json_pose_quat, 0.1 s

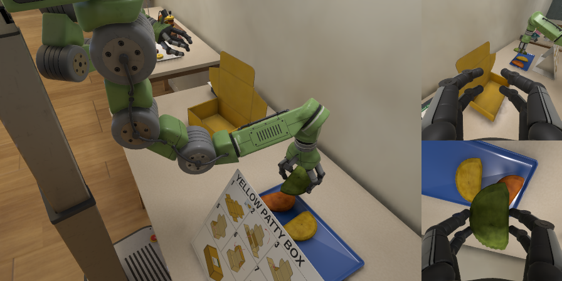R 492 -381 947, 11 -2 -99, -16 99 -4, 67, tips 18 -45 147, 18 38 147, -18 39 147, -18 -44 147. L 476 247 1172, 44 -82 -38, -88 -47 0, 30, tips 18 23 147, 18 -23 146, -18 -23 147, -18 23 147. Base. Camera -92 -705 1618, 45 62 -65, 81 -59 0
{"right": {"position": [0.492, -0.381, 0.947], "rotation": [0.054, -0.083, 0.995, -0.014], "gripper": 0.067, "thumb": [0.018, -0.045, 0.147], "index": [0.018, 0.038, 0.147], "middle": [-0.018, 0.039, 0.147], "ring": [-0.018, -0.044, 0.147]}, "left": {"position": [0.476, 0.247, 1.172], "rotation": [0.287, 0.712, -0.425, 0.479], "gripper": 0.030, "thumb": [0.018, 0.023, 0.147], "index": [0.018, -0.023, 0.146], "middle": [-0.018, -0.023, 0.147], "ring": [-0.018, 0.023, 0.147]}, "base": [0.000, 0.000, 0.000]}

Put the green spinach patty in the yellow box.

{"right": {"position": [0.497, -0.327, 0.952], "rotation": [0.053, -0.084, 0.995, -0.007], "gripper": 0.052, "thumb": [0.018, -0.040, 0.147], "index": [0.018, 0.029, 0.146], "middle": [-0.018, 0.030, 0.146], "ring": [-0.018, -0.031, 0.146]}, "left": {"rotation": [0.288, 0.712, -0.425, 0.480], "middle": [-0.018, -0.024, 0.147], "ring": [-0.018, 0.022, 0.146]}}
